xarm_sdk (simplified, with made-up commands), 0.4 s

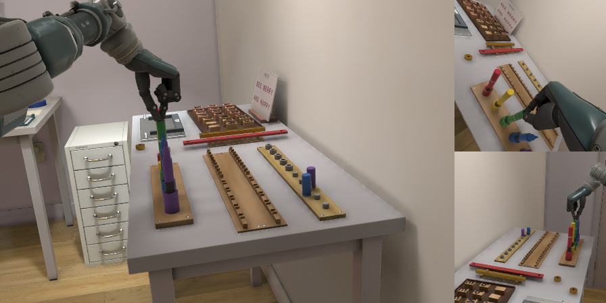R 420 -45 977, 1 -1 -100, 84 54 0, 0, tips 15 39 125, 17 51 125, 6 44 74, -10 40 66, -21 39 59. Base. Camera 526 -985 1177, 3 95 -30, 100 -5 -7
arm.set_servo_cartesian([420.4, -45.2, 977.3, 179.8, 0.5, 123.0])
arm.set_gripper_position(0)
arm.move_thumb(15.2, 38.9, 124.8)
arm.move_index(16.7, 51.0, 125.2)
arm.move_middle(6.1, 43.7, 74.5)
arm.move_ring(-9.7, 40.4, 66.3)
arm.move_little(-21.3, 38.9, 59.4)
base.move(0.0, 0.0, 0.0)

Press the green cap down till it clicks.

arm.set_servo_cartesian([419.5, -46.6, 961.2, 180.2, 0.5, 123.0])
arm.move_thumb(16.0, 50.3, 121.9)
arm.move_index(18.7, 41.7, 122.4)
arm.move_middle(6.0, 43.7, 71.5)
arm.move_ring(-9.7, 40.4, 63.3)
arm.move_little(-20.4, 38.9, 56.2)
base.move(0.0, 0.2, 0.0)
